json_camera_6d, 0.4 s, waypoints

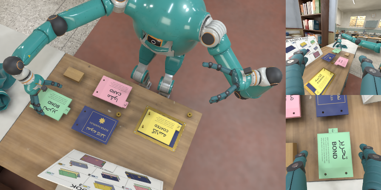R -420 16 1116, 29 54 79, -44 81 -39, 126, tips 0 -75 146, 12 74 147, -12 74 147. L 252 -50 929, -100 9 -2, -9 -91 40, 126, tips 0 75 145, 12 -74 147, -12 -74 147. Base. Camera 1127, 5 -41 -91
{"right": {"position": [-0.420, 0.016, 1.116], "rotation": [0.852, 0.233, -0.469, -0.438, 0.808, -0.395], "gripper": 0.126, "thumb": [0.000, -0.075, 0.146], "index": [0.012, 0.074, 0.147], "middle": [-0.012, 0.074, 0.147]}, "left": {"position": [0.252, -0.050, 0.929], "rotation": [-0.021, -0.399, -0.917, -0.087, -0.913, 0.399], "gripper": 0.126, "thumb": [0.000, 0.075, 0.145], "index": [0.012, -0.074, 0.147], "middle": [-0.012, -0.074, 0.147]}, "base": [0.000, 0.000, 0.000]}

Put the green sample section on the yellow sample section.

{"right": {"position": [-0.432, 0.014, 1.117], "rotation": [0.854, 0.236, -0.464, -0.439, 0.806, -0.397], "gripper": 0.126, "thumb": [0.000, -0.075, 0.146], "index": [0.012, 0.073, 0.147], "middle": [-0.012, 0.073, 0.147]}, "left": {"position": [0.253, -0.050, 0.929], "rotation": [-0.020, -0.399, -0.917, -0.087, -0.913, 0.399], "gripper": 0.126, "thumb": [0.000, 0.075, 0.145], "index": [0.012, -0.074, 0.147], "middle": [-0.012, -0.074, 0.147]}, "base": [0.000, 0.000, 0.000]}
